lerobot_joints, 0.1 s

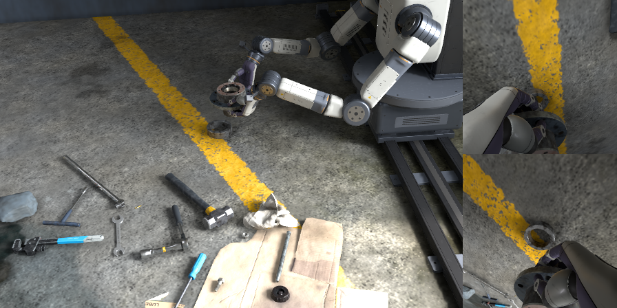R joints 36 12 -25 79 36 -63 163, 722 -75 203, 78 61 -14, -10 -9 -99, 8, tips 18 50 117, 20 72 126, 4 72 126, -12 75 122, -27 75 109. L joints 33 4 -15 79 30 -67 156, 722 71 203, 78 -61 -14, 10 -9 99, 7, tips 17 -49 117, 21 -71 126, 4 -72 126, -12 -77 121, -27 -76 109. Torso joints 22. Base. Camera 710 1916 1250, 1 -82 -57, -100 3 -5
{"right_j1.pos": 35.7, "right_j2.pos": 11.6, "right_j3.pos": -25.2, "right_j4.pos": 78.7, "right_j5.pos": 36.1, "right_j6.pos": -63.0, "right_j7.pos": 163.0, "right_grip.pos": 8, "right_thumb_x.pos": 17.5, "right_thumb_y.pos": 49.6, "right_thumb_z.pos": 116.6, "right_index_x.pos": 20.2, "right_index_y.pos": 72.1, "right_index_z.pos": 125.6, "right_middle_x.pos": 4.2, "right_middle_y.pos": 72.2, "right_middle_z.pos": 125.8, "right_ring_x.pos": -12.4, "right_ring_y.pos": 74.8, "right_ring_z.pos": 121.6, "right_little_x.pos": -27.4, "right_little_y.pos": 74.7, "right_little_z.pos": 109.4, "left_j1.pos": 33.1, "left_j2.pos": 4.2, "left_j3.pos": -15.4, "left_j4.pos": 78.7, "left_j5.pos": 29.6, "left_j6.pos": -67.3, "left_j7.pos": 156.3, "left_grip.pos": 8, "left_thumb_x.pos": 16.8, "left_thumb_y.pos": -49.2, "left_thumb_z.pos": 117.0, "left_index_x.pos": 21.4, "left_index_y.pos": -71.4, "left_index_z.pos": 126.1, "left_middle_x.pos": 3.9, "left_middle_y.pos": -71.6, "left_middle_z.pos": 126.1, "left_ring_x.pos": -12.3, "left_ring_y.pos": -77.5, "left_ring_z.pos": 121.2, "left_little_x.pos": -26.7, "left_little_y.pos": -76.2, "left_little_z.pos": 108.6, "t1.pos": 21.6, "forward.pos": 0.0, "left.pos": 0.0, "turn_left.pos": 0.0}

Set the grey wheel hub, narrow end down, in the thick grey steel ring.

{"right_j1.pos": 36.1, "right_j2.pos": 11.4, "right_j3.pos": -24.9, "right_j4.pos": 79.7, "right_j5.pos": 36.3, "right_j6.pos": -63.7, "right_j7.pos": 163.9, "right_grip.pos": 0, "right_thumb_x.pos": 18.6, "right_thumb_y.pos": 59.3, "right_thumb_z.pos": 111.4, "right_index_x.pos": 19.8, "right_index_y.pos": 47.6, "right_index_z.pos": 118.2, "right_middle_x.pos": 4.6, "right_middle_y.pos": 58.1, "right_middle_z.pos": 121.3, "right_ring_x.pos": -11.7, "right_ring_y.pos": 70.3, "right_ring_z.pos": 120.6, "right_little_x.pos": -27.8, "right_little_y.pos": 72.2, "right_little_z.pos": 109.6, "left_j1.pos": 33.5, "left_j2.pos": 4.1, "left_j3.pos": -15.2, "left_j4.pos": 79.8, "left_j5.pos": 29.8, "left_j6.pos": -67.9, "left_j7.pos": 157.2, "left_grip.pos": 0, "left_thumb_x.pos": 18.8, "left_thumb_y.pos": -59.1, "left_thumb_z.pos": 110.7, "left_index_x.pos": 20.2, "left_index_y.pos": -46.1, "left_index_z.pos": 118.3, "left_middle_x.pos": 4.2, "left_middle_y.pos": -56.9, "left_middle_z.pos": 121.2, "left_ring_x.pos": -12.3, "left_ring_y.pos": -72.8, "left_ring_z.pos": 120.7, "left_little_x.pos": -27.0, "left_little_y.pos": -72.7, "left_little_z.pos": 108.8, "t1.pos": 23.4, "forward.pos": -0.1, "left.pos": -24.0, "turn_left.pos": 0.5}
